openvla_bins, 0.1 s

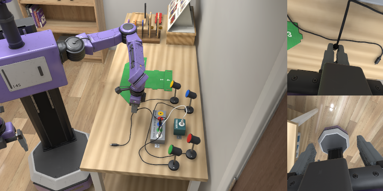R -477 201 889, 0 71 70, -91 29 -30, 94. L -46 69 1261, -11 69 71, -12 70 -70, 10. Base. Camera 1013, 0 -71 -70

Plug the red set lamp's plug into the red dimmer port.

128 128 128 128 128 128 255 134 127 125 127 138 116 1 128 128 128
